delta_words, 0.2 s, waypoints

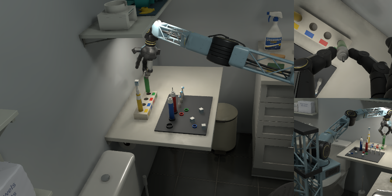R -101 785 1551, -26 97 -2, -26 -5 97, 21, tips 0 -24 176, 30 95 176, 0 20 178, -30 95 176. Base. Camera 1800, -6 52 85, 99 12 0

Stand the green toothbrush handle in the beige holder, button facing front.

R left 2 down 3 away 2 tipleft 1 close 15t500512496i500500500m500483493r500500500 B500500500
